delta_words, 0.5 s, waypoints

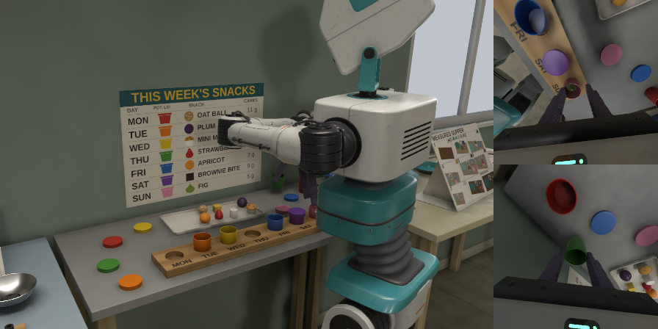R 135 565 1656, -35 94 7, -20 0 -98, 52. L 230 544 1380, 22 97 7, -30 0 95, 49. Base. Camera 633, 1 30 95, 100 -2 0

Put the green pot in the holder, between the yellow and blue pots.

R up 62 tipaway 0 close 6 L left 112 up 14 away 33 tipnear 1 cw 15 tipleft 6
